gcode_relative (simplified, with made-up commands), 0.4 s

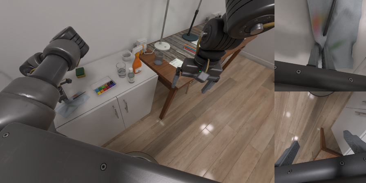R 441 -121 287, 0 0 -100, 0 100 0, 110. L 369 563 21, 0 0 -100, -59 -81 0, 9. Base. Camera 123 19 618, 59 15 -79, 24 -97 0

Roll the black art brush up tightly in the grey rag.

T2 G91 G1 X0.3 Y5.1 Z-3.8 A0.0 B0.0 C0.0 S7.0
